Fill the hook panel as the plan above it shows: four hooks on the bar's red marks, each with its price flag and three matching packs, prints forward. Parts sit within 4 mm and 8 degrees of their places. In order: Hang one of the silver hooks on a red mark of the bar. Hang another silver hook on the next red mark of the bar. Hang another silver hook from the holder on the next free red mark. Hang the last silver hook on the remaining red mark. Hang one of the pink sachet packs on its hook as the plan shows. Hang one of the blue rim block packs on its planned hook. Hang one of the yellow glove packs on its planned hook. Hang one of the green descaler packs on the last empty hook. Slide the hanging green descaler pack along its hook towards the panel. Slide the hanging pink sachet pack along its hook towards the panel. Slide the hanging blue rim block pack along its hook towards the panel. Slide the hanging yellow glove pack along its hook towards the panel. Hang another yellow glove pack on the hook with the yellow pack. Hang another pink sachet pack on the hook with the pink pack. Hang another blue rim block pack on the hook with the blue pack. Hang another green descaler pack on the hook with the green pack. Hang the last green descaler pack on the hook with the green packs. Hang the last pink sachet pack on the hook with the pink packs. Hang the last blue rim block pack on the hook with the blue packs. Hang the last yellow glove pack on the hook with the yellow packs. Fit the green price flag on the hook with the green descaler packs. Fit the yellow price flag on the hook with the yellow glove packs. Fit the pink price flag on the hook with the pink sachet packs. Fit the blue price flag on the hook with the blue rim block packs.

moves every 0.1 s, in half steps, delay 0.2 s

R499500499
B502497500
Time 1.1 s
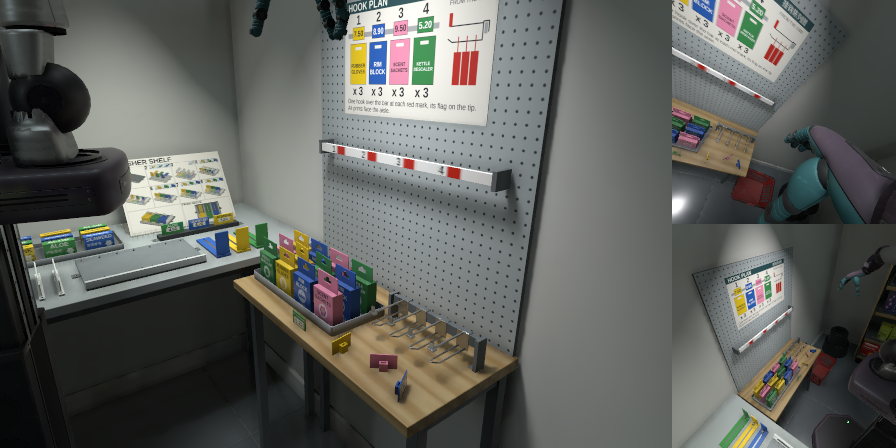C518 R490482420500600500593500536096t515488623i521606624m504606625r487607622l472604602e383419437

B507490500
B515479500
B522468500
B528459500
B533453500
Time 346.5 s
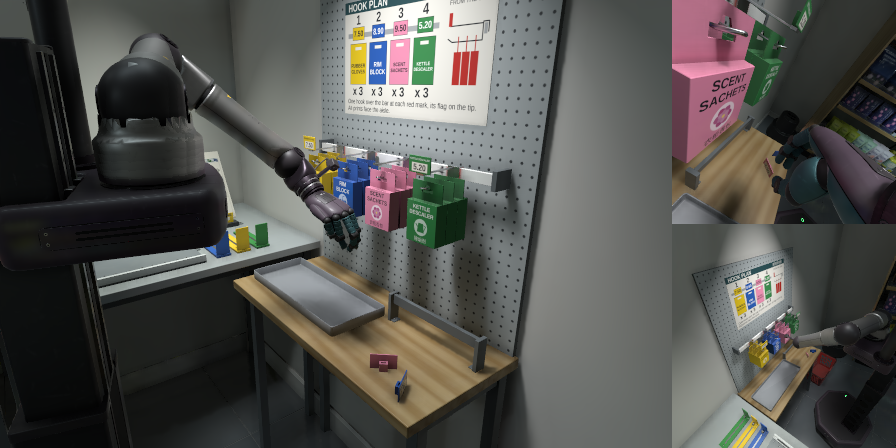C518 R511593481527596496556481419016t515531624i523562625m506562625r490540566l479539559e415492484

R532600416507552495500
R531600418508552497500
R532598419508552497500
R533598425507552498500
R533598430507550498500
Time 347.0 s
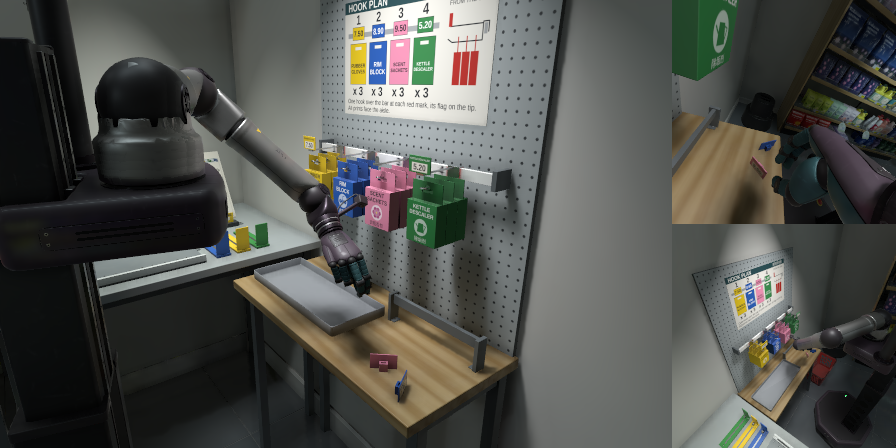C518 R518613465527596491524484404016t515531624i523562625m506562625r490540566l479539559e431507488

R534596441507548498500
R530590454505542497500
R525578469505532497500
R516562482504522498500
R509538490
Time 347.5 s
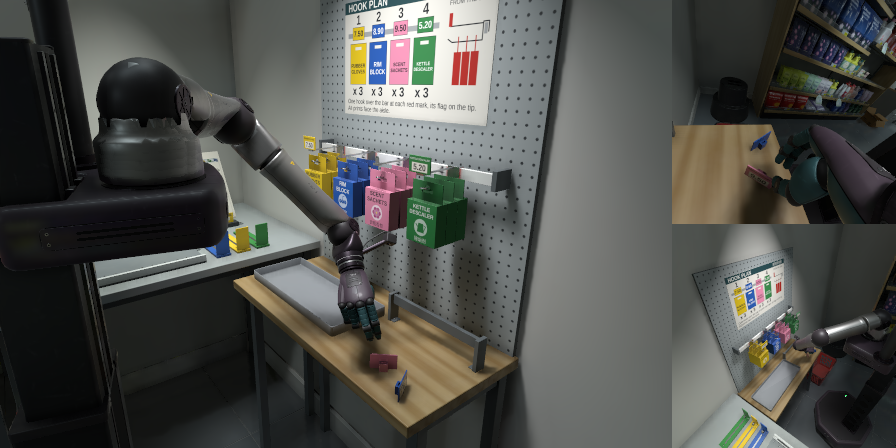C518 R524632455525596486493488401016t515531624i523562625m506562625r490540566l479539559e450522486

hold
R500506497
hold
hold
hold
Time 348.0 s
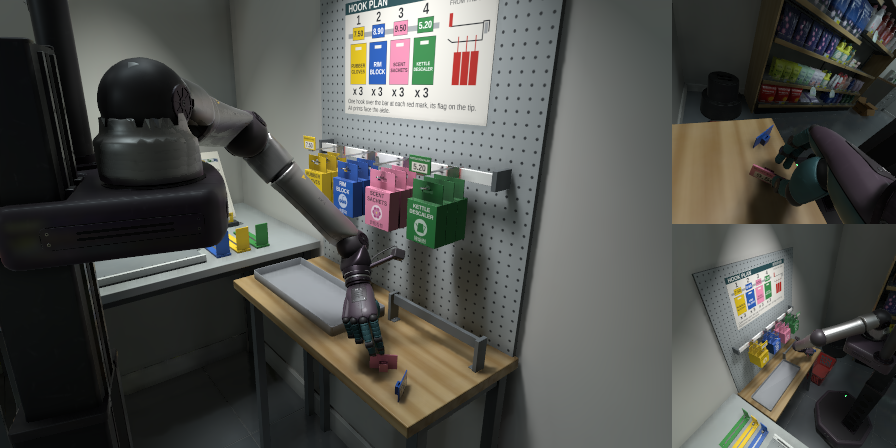C518 R525637454525596486487489401016t515531624i523562625m506562625r490540566l479539559e454526485

hold
Re511490499
Re524482500
R501500499e528478498
R500510500500498500500
R497522500
R499530499
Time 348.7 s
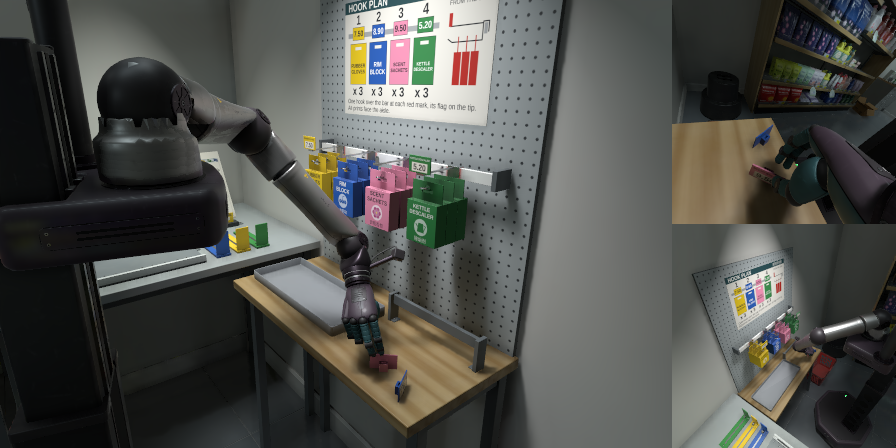C518 R526637454525596486487489401016t515531624i523562625m506562625r490540566l479539559e457524484

R499530499
R499520499
hold
hold
hold
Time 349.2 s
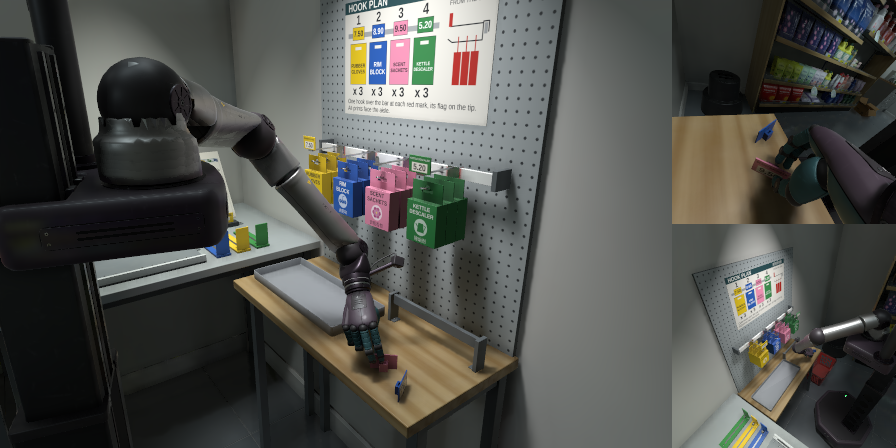C518 R525642454525596486488488401016t515531624i523562625m506562625r490540566l479539559e458528483

hold
Rt500504500i500495500m500496500
hold
Rt500504500i500495500m500496500
Rt500504500i500495500m500496500
Rt500504500i500495500m500496500
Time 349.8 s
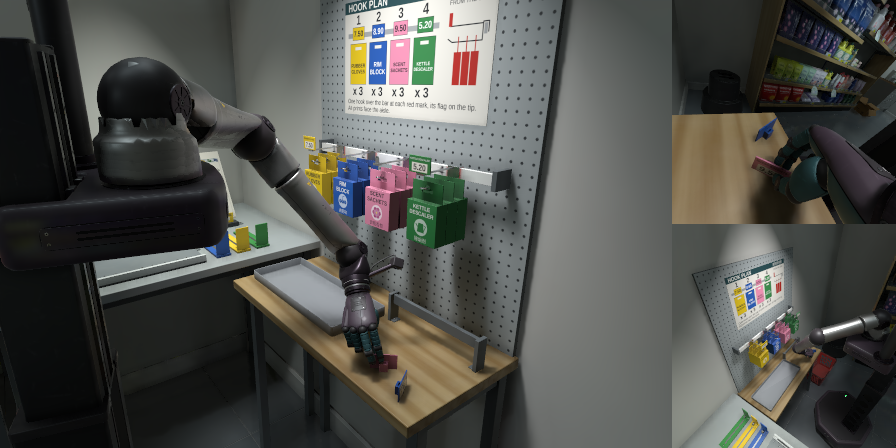C518 R525642454525596486488489401008t515535624i523558625m506559625r490540566l479539559e458528483

Rt500504500i500494500m500496500
Rt500504500m500495500
Rt500501500m500495500
R500500497t500503499i500498499m500499500
Rt501508497i499496498m500499498r500500498l500501498
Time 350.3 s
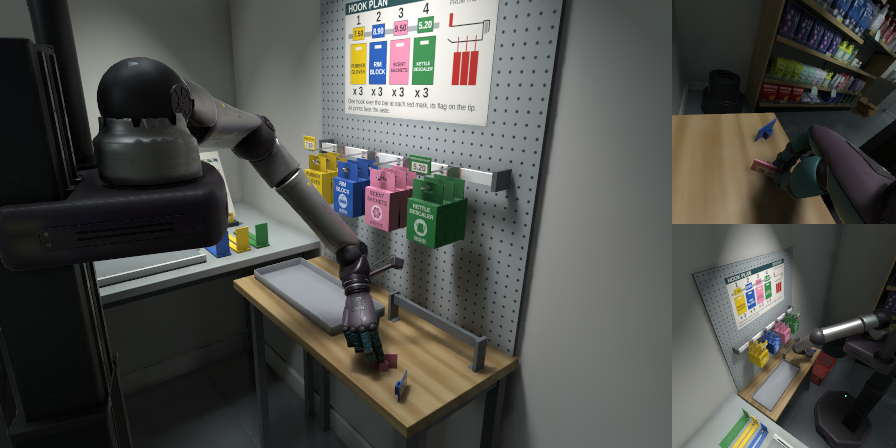C518 R525642454525596486488489401000t515538625i524552626m506553626r490540566l479539559e458528483

Rt502513495i499495498m500497497r500500497l501500497
Rl501501497
Ri498494498m499495498r500500497l501501497
Rt501510497r500500497
R499496499l500500498
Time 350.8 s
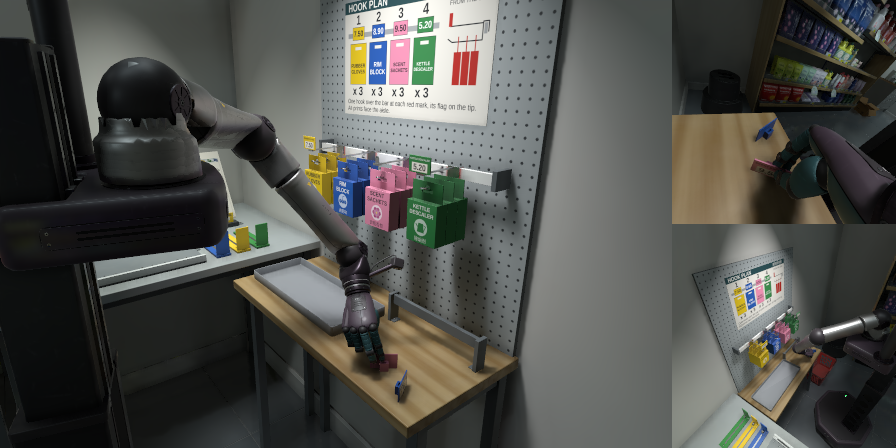C518 R525642454525596486488489401000t515540624i524552626m507554625r490540564l479540556e458528483

R499494499r500500497l500500498
R499484499500496500500
R499468501500492500500r500500497l500501498
R496448504500482500500
R495432509499472499500
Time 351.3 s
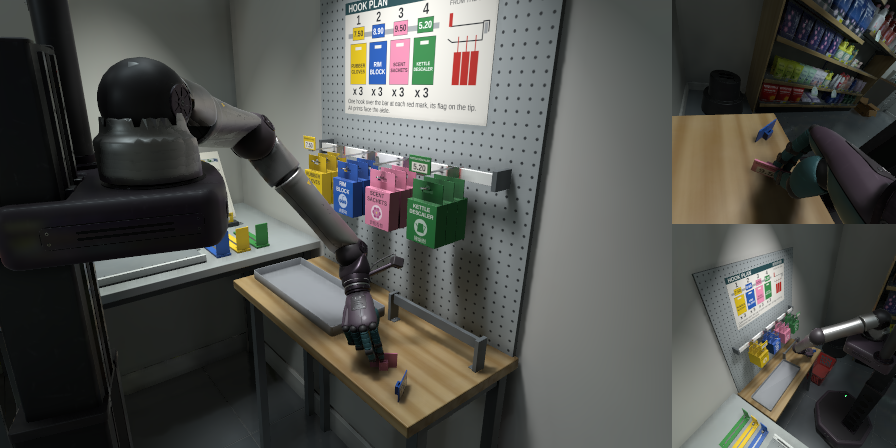C518 R525640454525596486490489401000t515539624i523552626m506553625r491540559l479540553e457526484

R494418513499462499500r499501498l500501498
R494410519499456499500
R493406523499450499500
R493406526499448499500r500502499
R493408529500448500500
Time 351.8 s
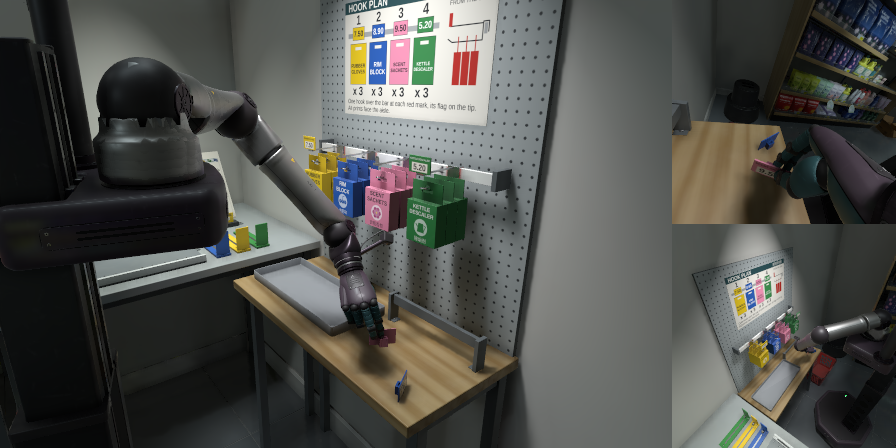C518 R525627457528596491511488401000t515539624i523552626m506553625r490541557l478542551e449516487

R493408529499448501500
R496408529499448499500
R496408529499448499500
R494408527499448499500
R494408527499448499500
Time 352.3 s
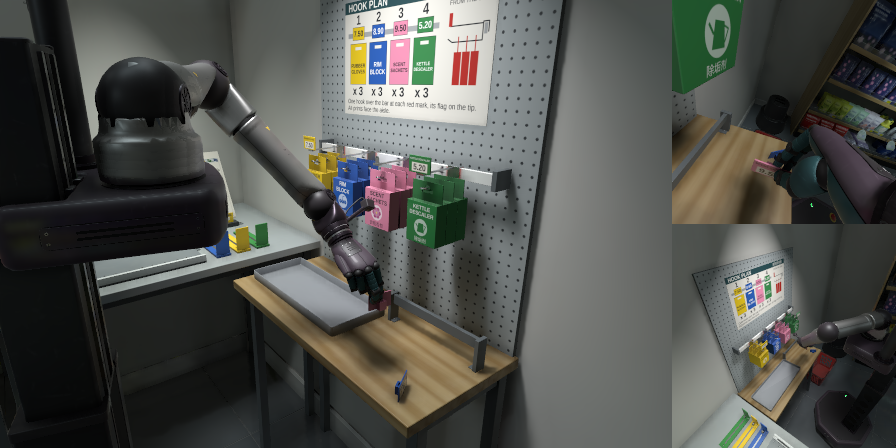C518 R524607464529596502548487413000t515539624i523552626m506553625r490542556l478542551e432498488

R494408527499446499500
R495408530499446499500
R495408530500446500500
R495410530500448500500
R496410529500448500500
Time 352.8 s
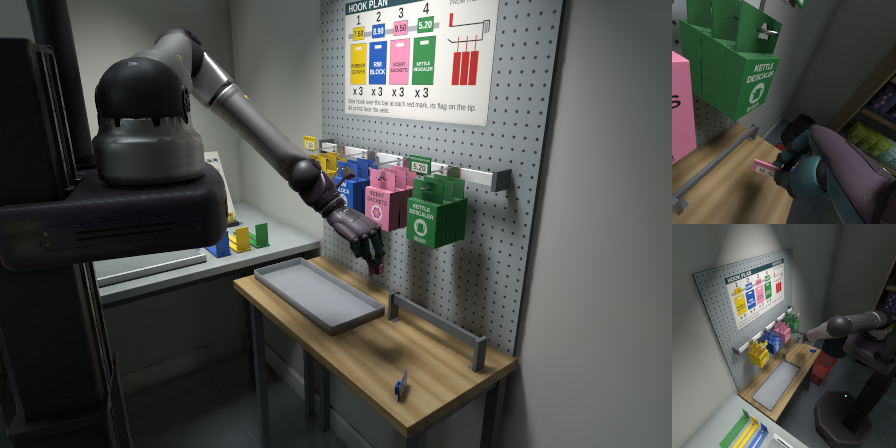C518 R523589471527596511576486436000t515539624i523552626m506553625r490542556l478542551e422484484

R496410529499448499500
R496410529499448499500
R496410529500448500500
R495410530501446499500
R496410529501446499500
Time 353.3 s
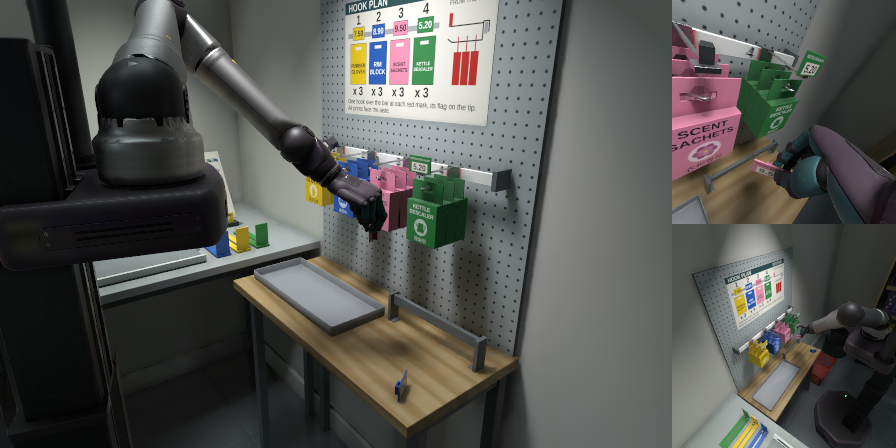C518 R522571477521596519593486467000t515539624i523552626m506553625r490542556l478542551e420467476

R496410529501446499500
R496410529500448500500
R497412530500448500500e538400421
R497412530500448500500
R500412530500448500500
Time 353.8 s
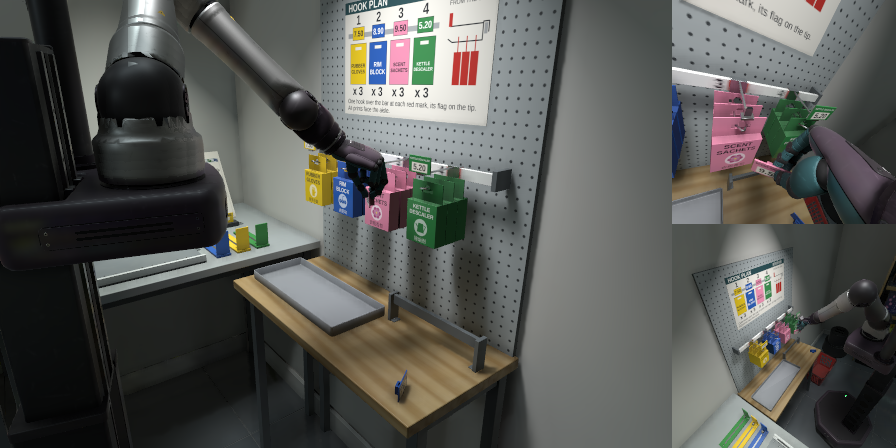C518 R521554484513596525599486503000t515539624i523552626m506553625r490542556l478542551e424447464

R500414533500446500500
R505418534500446500500
R509422535500446500500e587428379
R516428536501450499500e583448395
R525440535501456499500
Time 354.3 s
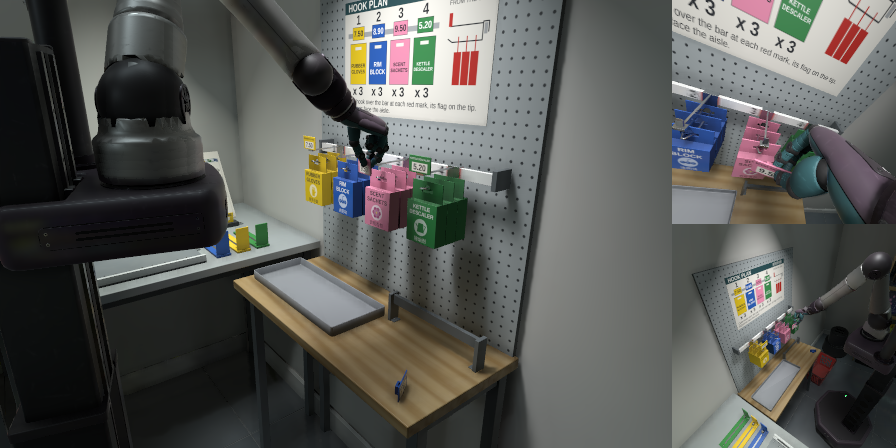C518 R521538491503596527592487538000t515539624i523552626m506553625r490542556l478542551e439429442

R529460534501466499500
R534480531500476500500
R530494524
R519500515500494500500
hold
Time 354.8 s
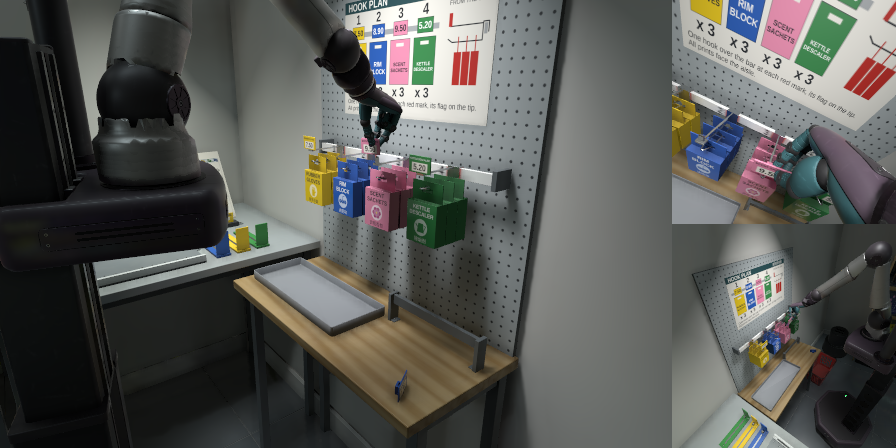C518 R526531498497596528581486557000t515539624i523552626m506553625r490542556l478542551e450426435

hold
hold
hold
R500498497501504501500
R501500496502510504500
R501502496500514506500
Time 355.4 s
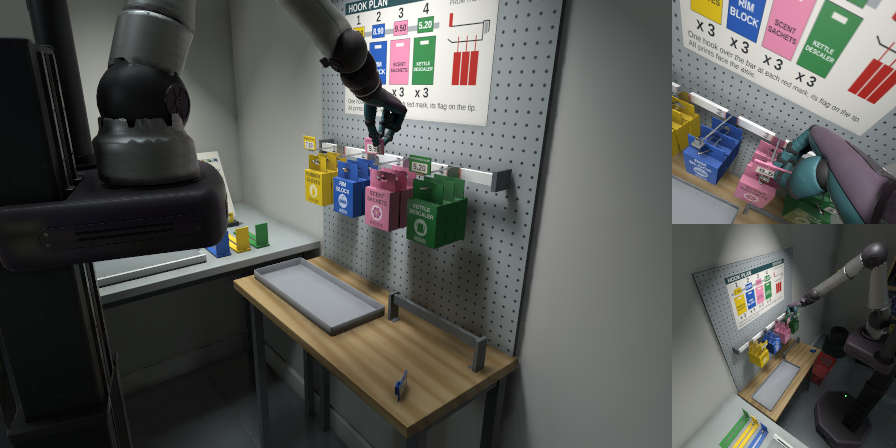C518 R527531499497596528580486558000t515539624i523552626m506553625r490542556l478542551e451427436

R501504496499514507500
R501506496
R498512496
R498516496
R498520496
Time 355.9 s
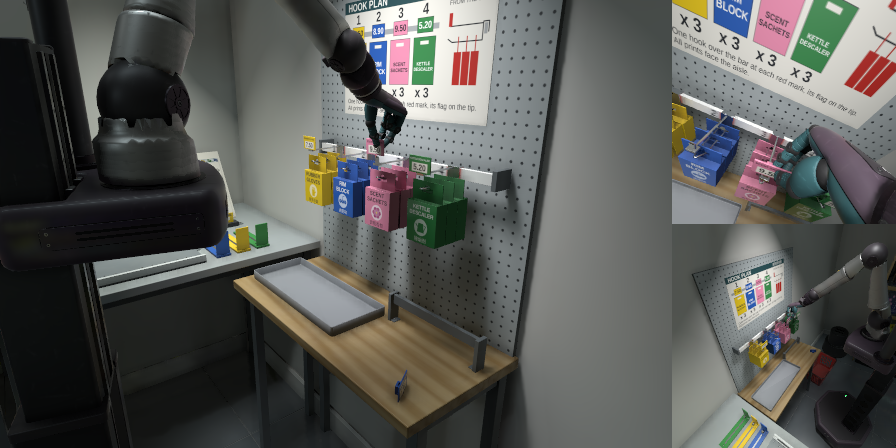C518 R528532499495596528585489552000t515539624i523552626m506553625r490542556l478542551e451427436

R500520497
R500518497
R500512497
hold
hold
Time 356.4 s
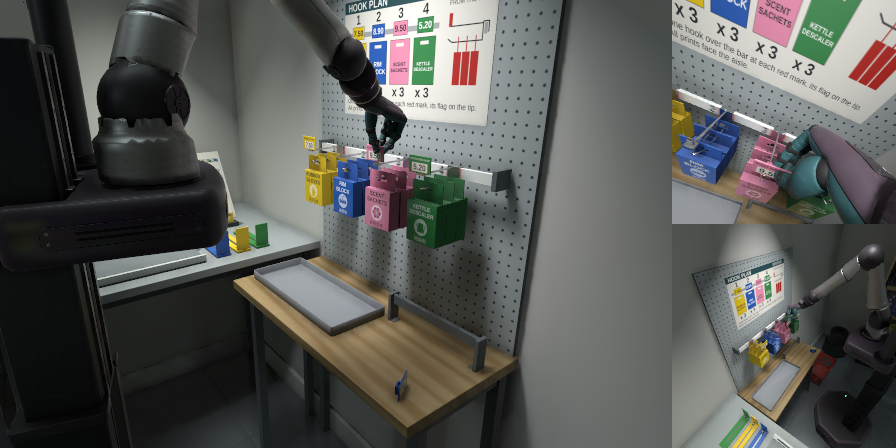C518 R528536499495596528585490551000t515539624i523552626m506553625r490542556l478542551e452429439

hold
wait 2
Rt500508497i499495498m500497498
Rt500503499i500498499m500499499
Rt500499500i500501500m500501500
R498498496t500497500i500504500m500503500
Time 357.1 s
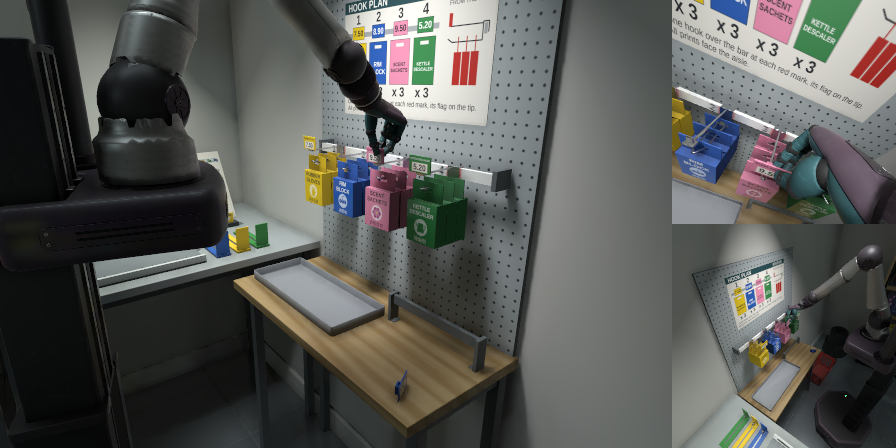C518 R528537499495596528585490551000t514539624i523552626m506554625r490542556l478542551e452429440

Rt500495500i500505500m500505500
Rt501492500i500511500m500508500r500500503l500498504
Rt501495500i500508500m500506500r500499504l500499503
Ri500505500r500498507l501498506
R498496496r500499504l500499503
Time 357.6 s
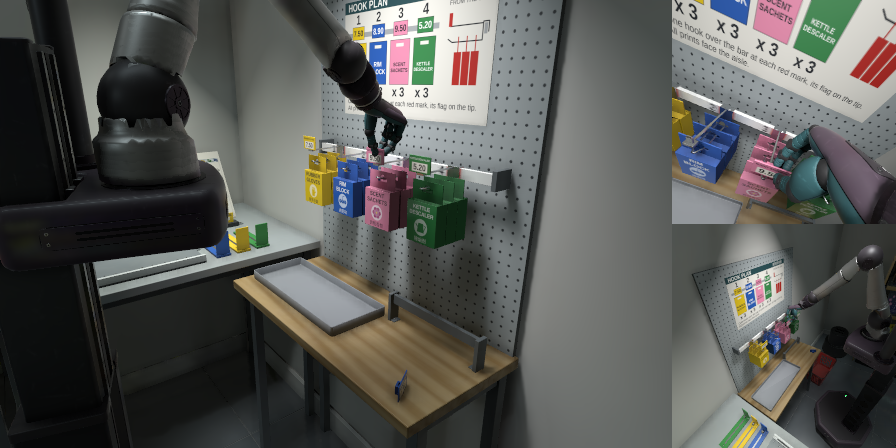C518 R528537499495596528585490551013t515533624i524560626m506560625r490542557l478541552e452429440

R497480497r500500504
R498462496r500500502l500500502
R497452489500492500500r500500502
R497454479501484499500r500500502
R494466465500474497500r500500502l500500502
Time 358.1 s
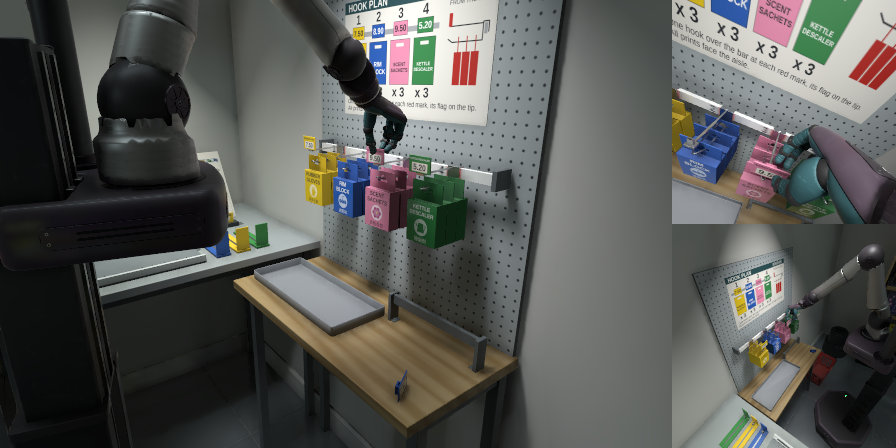C518 R528534499495596528585490551016t515531624i524562626m506562625r490541564l478539557e452427436

R489480452501464496500
R485500441501456493500r500499501
R484520434501452493500l501500501
R482540433502450491500
R482556433501448493500
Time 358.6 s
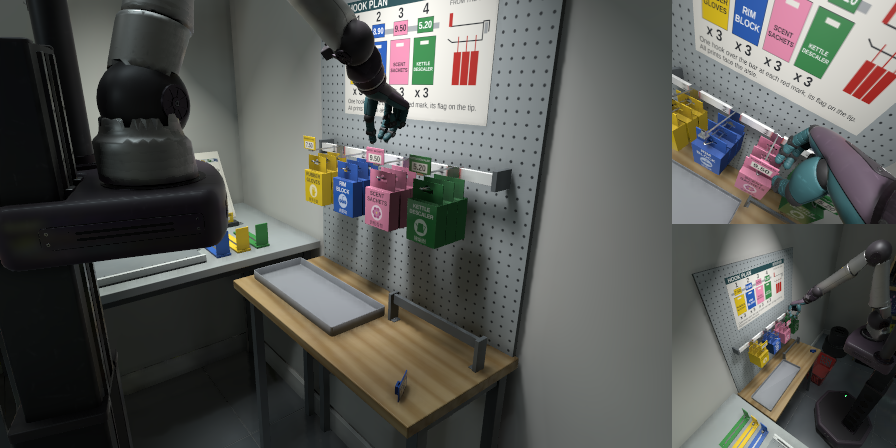C518 R526529491492596526572487568016t515531624i524562626m506562625r490540566l478539559e454425429

R482570433501448493500
R485580433503448494500
R491588435503450494500
R497592438503450494500
R501596442501450493500e603572544
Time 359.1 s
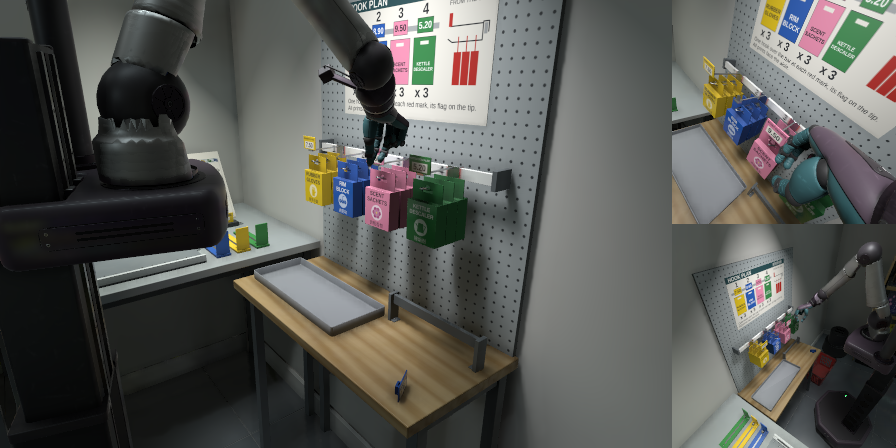C518 R523540480489597523547484587016t515531624i524562626m506562625r490540566l479539560e463428433

R506598446501450493500
R508600449501448493500
R511602448501448493500
R511602448501448493500
R511602448501450493500
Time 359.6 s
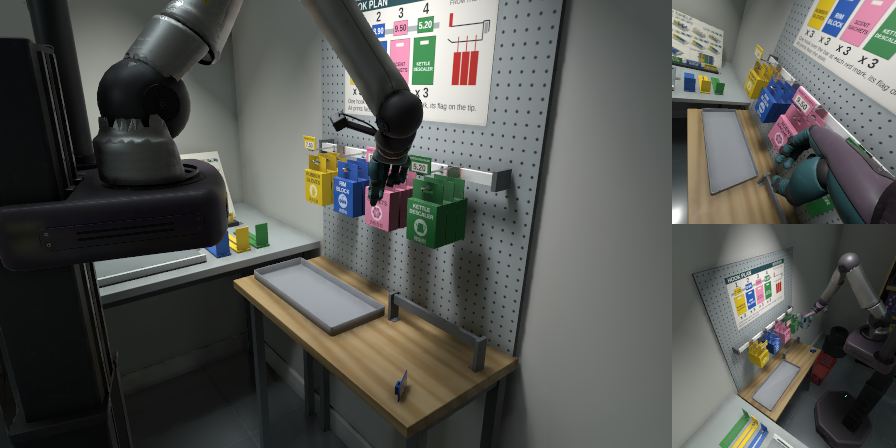C518 R524559469486597520514482597016t515531624i524562626m506562625r490540566l479539560e483442441

R513602450501450493500
R513600450501450493500
R514600448501450493500
R513600447501450493500
R514600445501450493500
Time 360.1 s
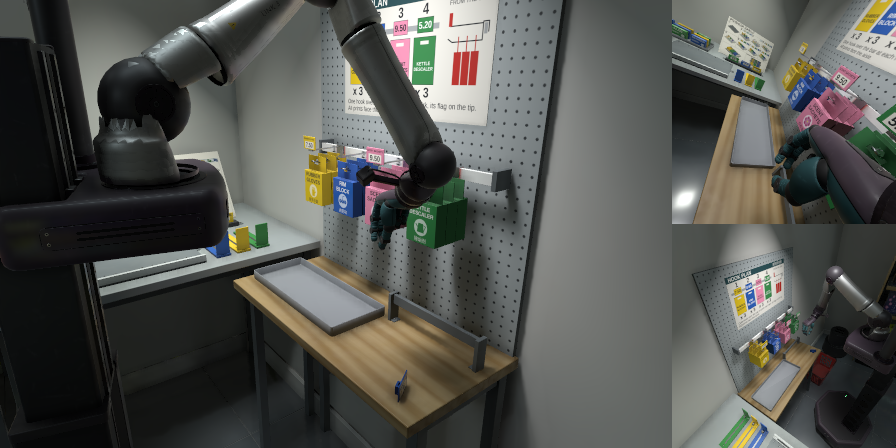C518 R527581458484598514475482595016t515531624i524562626m506562625r490540566l479539560e503464443

R515600447501448493500
R517602448501448493500
R517602448502448491500
R520602448502450491500
R521600449501450493500
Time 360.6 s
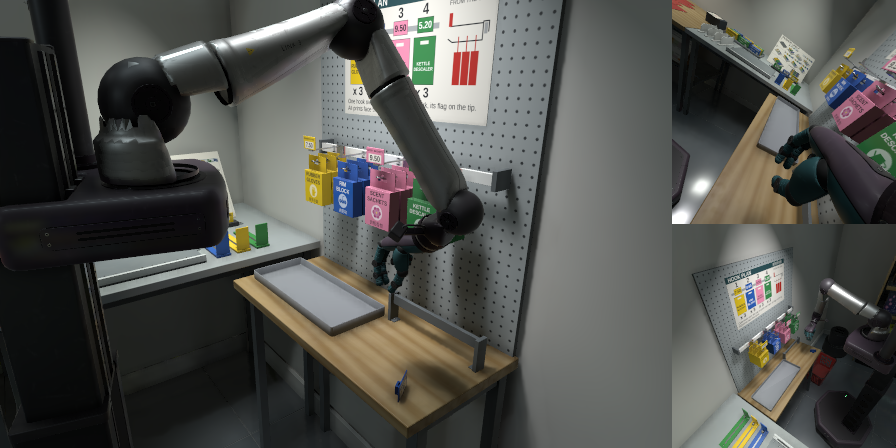C518 R530601448485598510443483581016t515531624i524562626m506562625r490540566l479539560e513485443

R523600451500450492500
R523600453500450492500
R522598461501452493500
R519592466501456493500
R514580478501466493500
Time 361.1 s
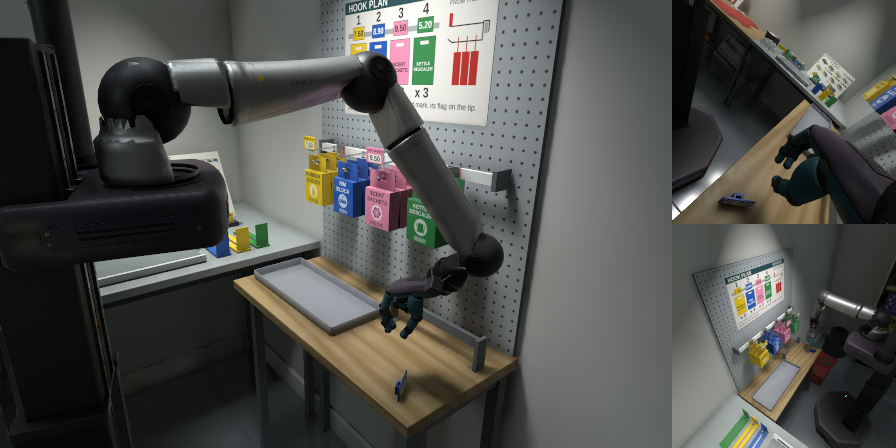C518 R535621439487599506418486556016t515531624i524562626m506562625r490540566l479539560e517506440

R511566488501478496500
R505544494500488497500
R503524497
hold
hold
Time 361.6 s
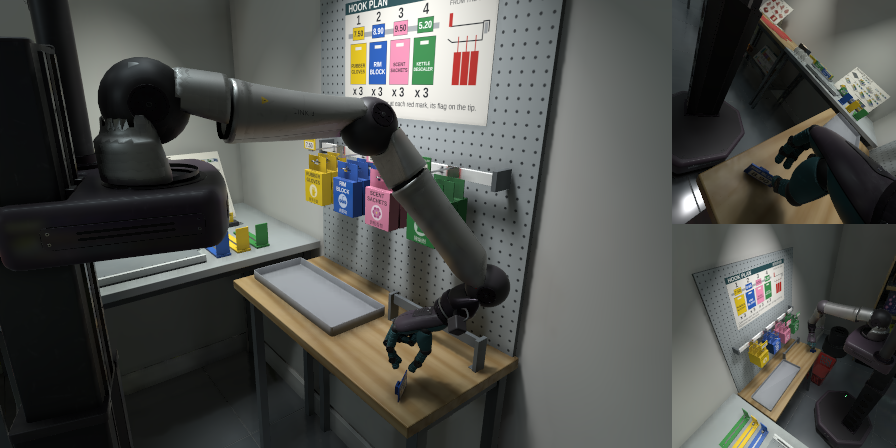C518 R538636435489599504409488540016t515531624i524562626m506562625r490540566l479539560e517520438

hold
hold
R497510500503500500500
R497524500
R497532500
R499532499
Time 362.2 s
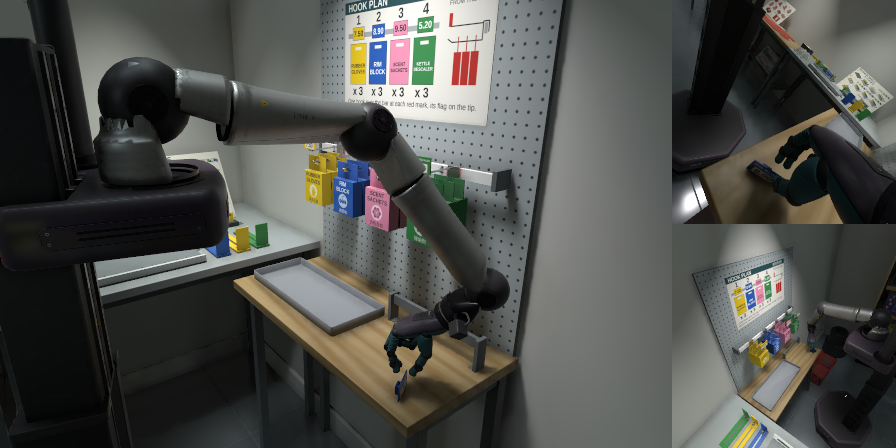C518 R538637435489599504409489539016t515531624i524562626m506562625r490540566l479539560e517520438

R499522499
hold
hold
hold
hold
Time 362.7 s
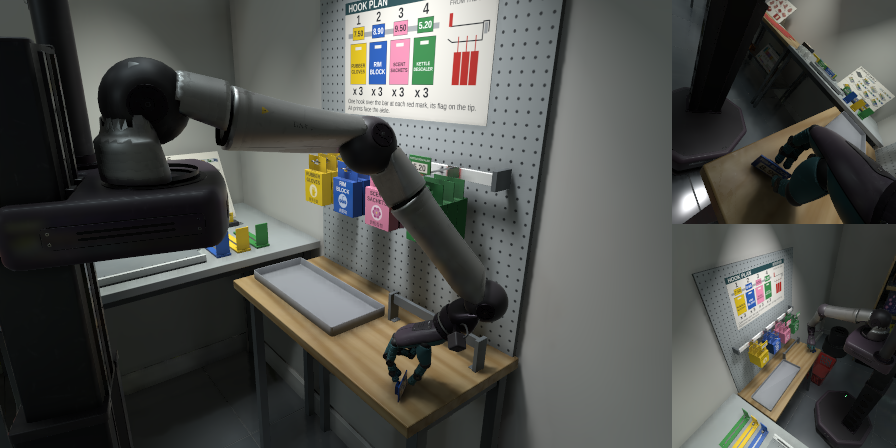C518 R538642435489599504409488539016t515531624i524562626m506562625r490540566l479539560e517526436

Rt500504500i500494500m501496500
hold
Rt500504500i500494499
Rt500504500i500494499m500496500
Rt500504500i500495500m500496500
Rm500496500
Rt499504500i500497500m500495500
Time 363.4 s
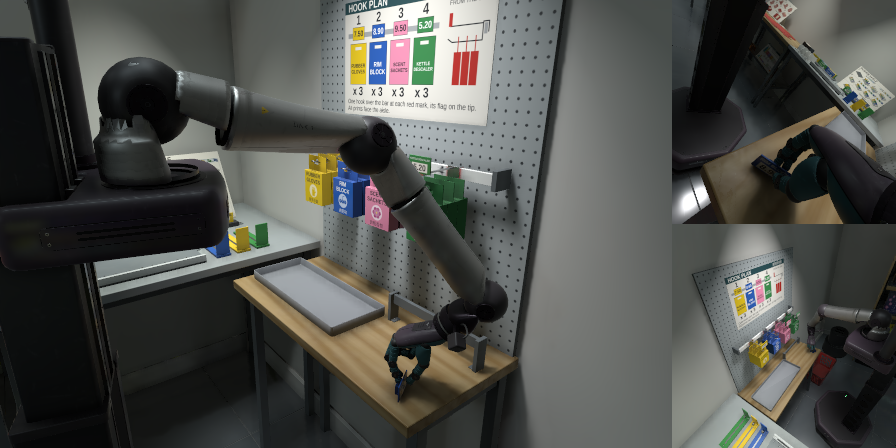C518 R538642435489599505409488539006t516536624i524555625m507558625r490540566l479539560e517526436

Rt499500500i500498500m500495500
Rt500502499m499500499
Rt501507498i499497499m499499499r500500498l500500499
Rt501512496i498496498m499498498r500500497l500500497
Rt501512496i498495498m500496498
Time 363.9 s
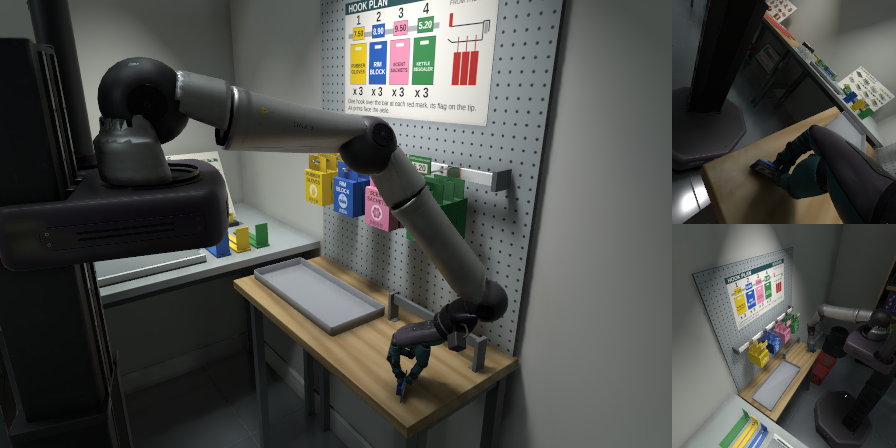C518 R538642435489599505409488539000t515537625i524552626m507553626r490540566l479539560e517526436

Ri498494497m500494497r500500497
Rr500500497l501501498
R499496499l501501498
R499494499m499495498r500500497l501501498
R497482500500502500500r500500497l500500498
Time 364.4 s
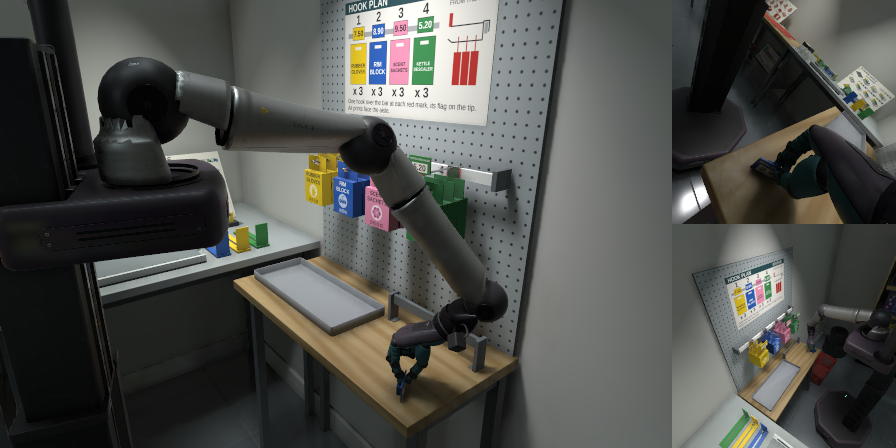C518 R538642435489599504409488539000t515540624i523552625m507554625r490540562l479540556e517526436

R496468504501506501500
R491448513503516500500r500501497l500500498
R483432525503526500500
R477416538500536500500l500501498
R472408550500544500500
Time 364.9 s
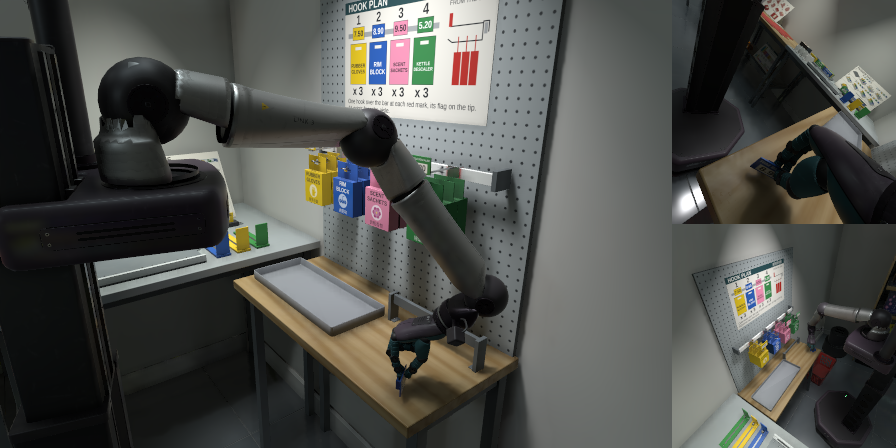C518 R537638436489599505410488542000t515540624i523552625m506554625r491540559l479540554e517521437

R467402561500548500500r499501499
R463400566501550501500
R460400572501550501500
R459400573501552501500r500502499l500501499
R457400575501552501500
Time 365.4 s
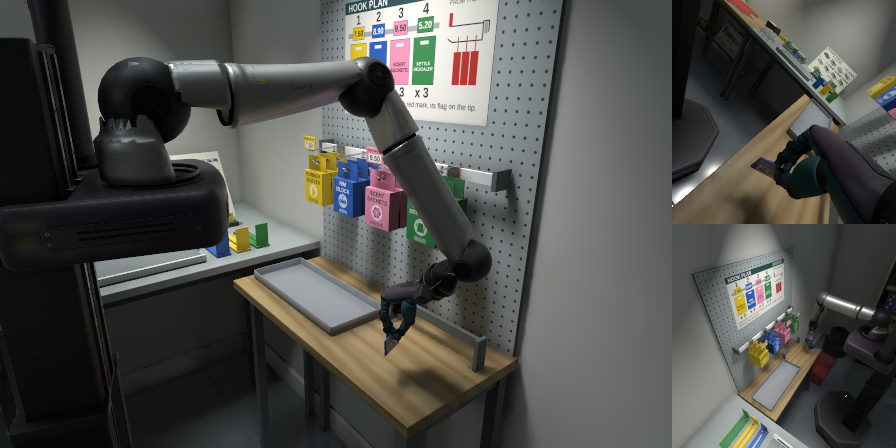C518 R532619448492599509428488568000t515540624i523552625m506554625r490542556l478541552e514495445

R459402573501552501500
R457402575501550501500
R457402575501550501500
R457400575501550501500
R455400575501552501500
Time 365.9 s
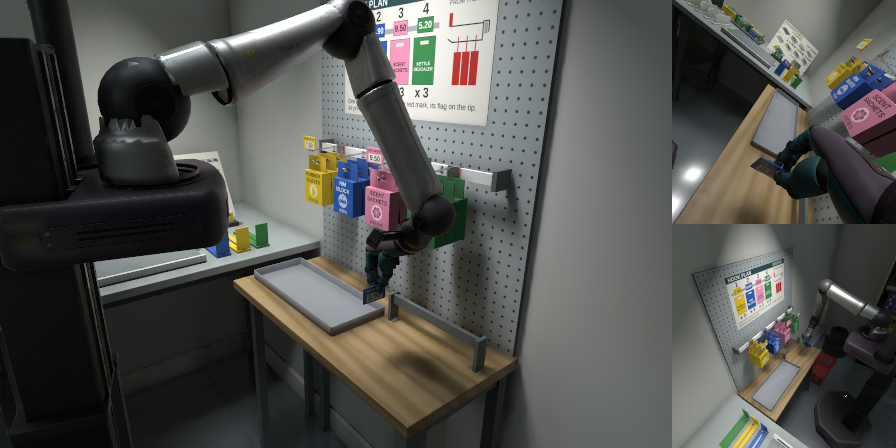C518 R524600463495599512456487589000t515540624i523552625m506554625r490543556l478542551e504472448

R455402575501552501500
R455402575501552501500
R455402575501550499500
R456402573501550499500
R455402575501550499500
